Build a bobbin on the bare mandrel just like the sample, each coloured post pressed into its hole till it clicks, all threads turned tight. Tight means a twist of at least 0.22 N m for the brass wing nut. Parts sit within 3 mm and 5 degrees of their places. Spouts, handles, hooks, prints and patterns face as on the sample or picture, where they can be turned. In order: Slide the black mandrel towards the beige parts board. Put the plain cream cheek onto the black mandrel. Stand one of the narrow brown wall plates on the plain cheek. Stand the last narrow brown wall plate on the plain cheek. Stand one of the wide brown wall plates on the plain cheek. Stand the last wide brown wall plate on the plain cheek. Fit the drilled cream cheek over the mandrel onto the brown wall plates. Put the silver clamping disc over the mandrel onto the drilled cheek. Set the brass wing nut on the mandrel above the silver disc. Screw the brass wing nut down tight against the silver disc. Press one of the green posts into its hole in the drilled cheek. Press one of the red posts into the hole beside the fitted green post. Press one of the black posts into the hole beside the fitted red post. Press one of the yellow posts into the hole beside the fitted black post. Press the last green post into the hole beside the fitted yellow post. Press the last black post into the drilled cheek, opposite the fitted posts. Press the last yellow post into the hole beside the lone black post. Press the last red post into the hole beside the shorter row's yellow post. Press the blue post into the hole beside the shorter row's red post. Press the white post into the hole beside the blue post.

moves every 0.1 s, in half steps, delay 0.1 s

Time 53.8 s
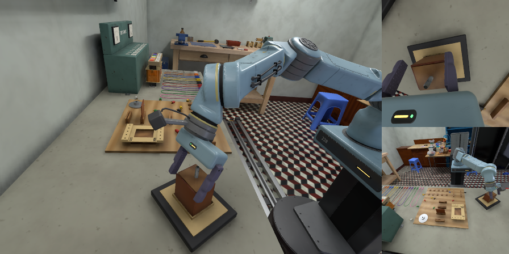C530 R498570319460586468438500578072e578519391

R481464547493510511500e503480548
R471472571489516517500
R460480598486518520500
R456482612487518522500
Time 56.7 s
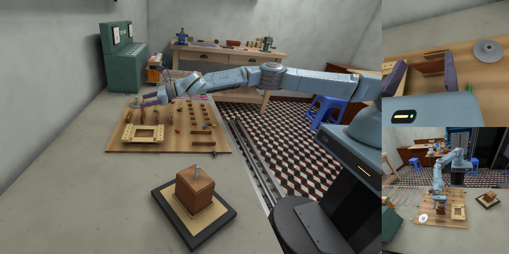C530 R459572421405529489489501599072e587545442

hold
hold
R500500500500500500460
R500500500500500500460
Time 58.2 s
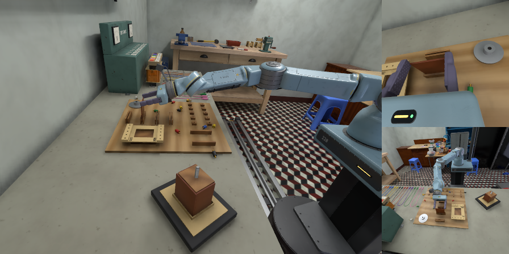C530 R459569420405529489489501599065e587544442

R508458482500488496500
R511472483500486496500
R511490483499488498500
R508500486499492498500
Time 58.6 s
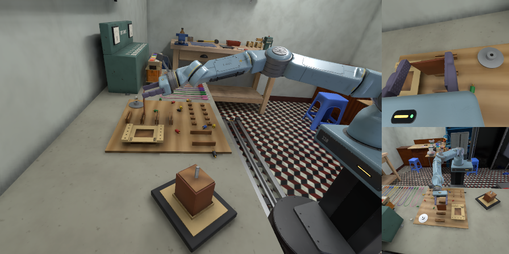C530 R461561417407531481481501598065e587530442

R507506478500490496500
R508506476500490496500e491444459
R507496491501492497500e493440453
R508488499499494498500e497448463
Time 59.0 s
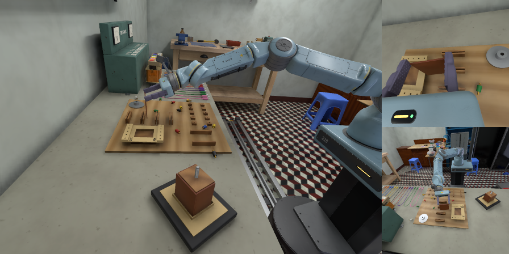C530 R462563412409534475474501596065e586523437

R510488492499492498500
R508502488500492496500
R507500489500492496500
R507498485499490498500
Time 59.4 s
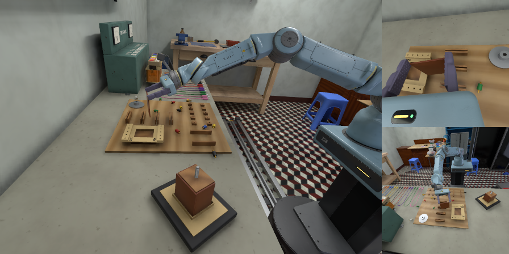C530 R464561411412536469468502595065e586514431

R508500486499490498500
R521498460499478492500
R545490421498458484500
R562488398496448478500
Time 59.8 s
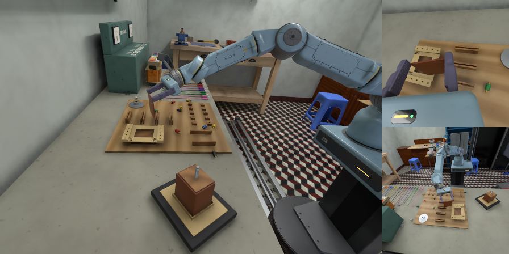C530 R468560404419539457455504589065e585511427

R570490391495450476500
R567490392497458480500
R568488389496466482500
R565488393496476489500
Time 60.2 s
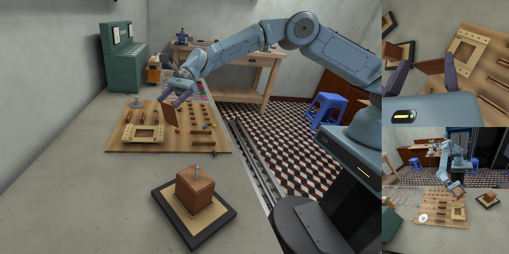C530 R483558380445548432429516568065e586502418

R563486393498486494500
R561484394498496501500
R558484397499504509500
R550486415498508511500
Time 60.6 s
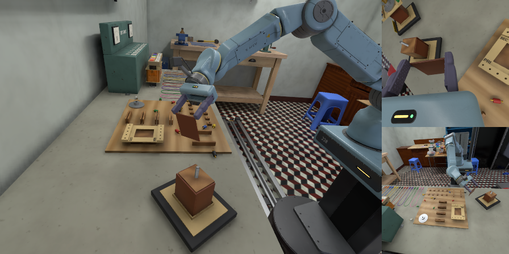C530 R496554357452548427424519562065e590492411

R532492448500508511500
R516496473499506509500e503502526
R510496475498506507500e498512530
R511496477498506507500e498514529
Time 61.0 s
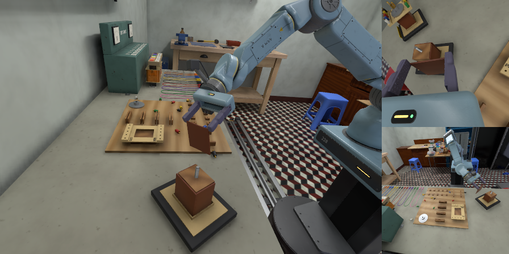C530 R503553345444543429426513566065e593487414

R514496475500506506500e500504511
R514496475500506506500e505488485
R516496475501506508500
R517496470500508511500
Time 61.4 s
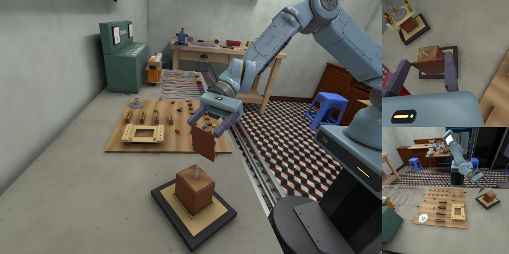C530 R506552340439540432429509570065e593488415

R518492463499512515500
R521490458498516518500
R516504468499516515500e516476406
R508528482500510511500e500500432
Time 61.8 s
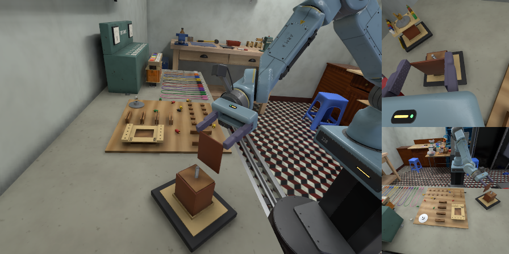C530 R510551332429532438435503576065e597479397

R503540490500504506500e487518464
R501542497e484524487
R502530499e488518496
hold
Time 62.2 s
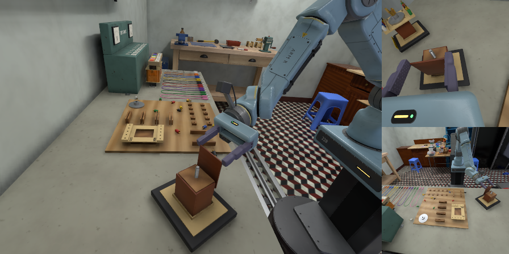C530 R511559330426530440437500578065e595481388

hold
hold
R499512498498500501500
R499522498
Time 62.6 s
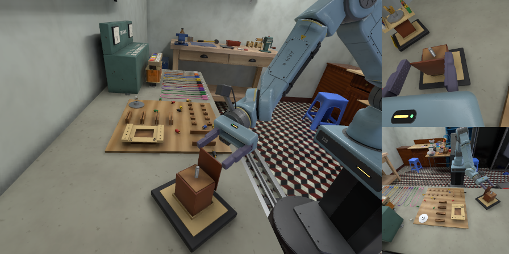C530 R511560330426530440437500578065e595482387

R499526498
R499522498498500501500
R496520495
R492516495499498503500
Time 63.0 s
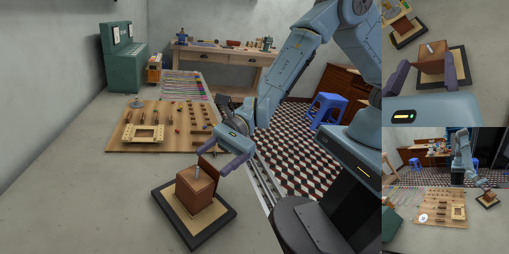C530 R511565329425529440437501578065e592486387

R494514496
R497516499
R499516498
R500516500
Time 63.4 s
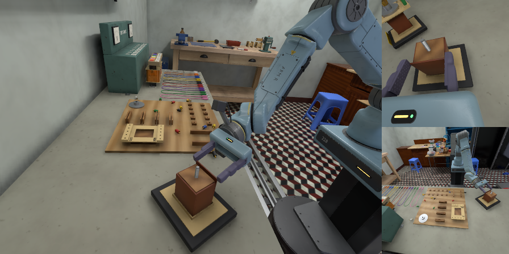C530 R510569329426528439437500577065e590489386

hold
R500502500
hold
hold
R500500500500500500510
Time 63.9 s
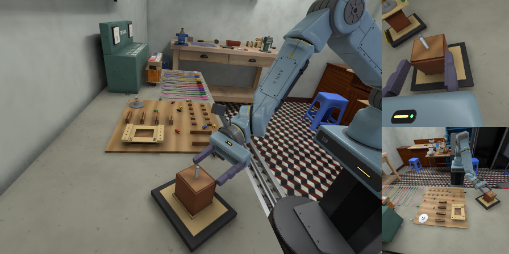C530 R510570329426528439437500577065e589491386

hold
hold
hold
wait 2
R495486504501500497500
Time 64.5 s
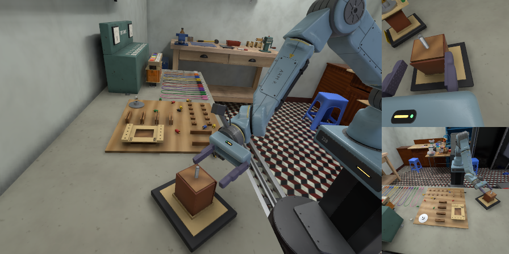C530 R510570329426528439437500577072e589491386

R489472510500502496500
R476478528502502489500
R457494546506504481500
R436498569509508478500
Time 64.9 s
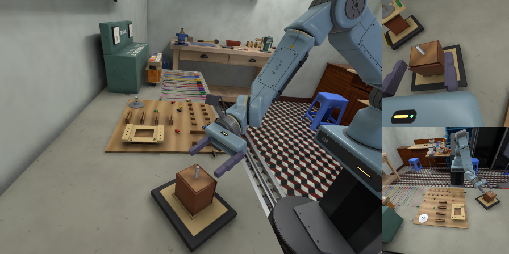C530 R506566333427534441438503578072e591488389

R424500582512514476460e485526568
R417502593512520476500
R417504593513526478500
R415510593514532480500
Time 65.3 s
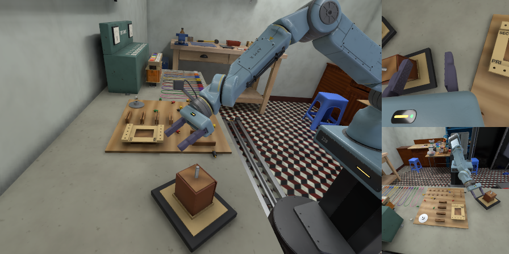C530 R489566351428551453449506586055e588494402

R415520593514538480500
R427534585513544482500
R445544563512544487500
R465546537508532493500
